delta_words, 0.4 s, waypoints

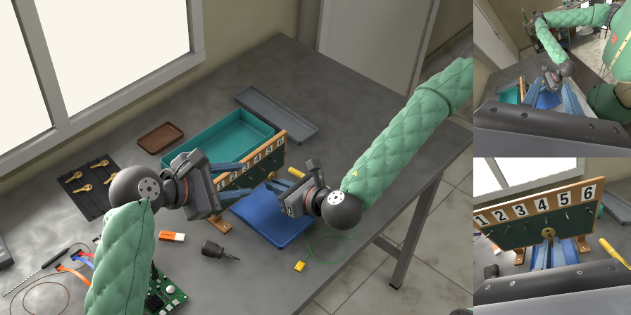R 77 994 890, -66 35 66, 71 0 70, 7. L -2 756 688, 78 39 48, 29 45 -84, 40. Base. Camera 1093, -1 71 70, 100 1 0

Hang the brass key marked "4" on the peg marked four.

R left 4 up 1 away 2 tipaway 0 close 7 B500500500
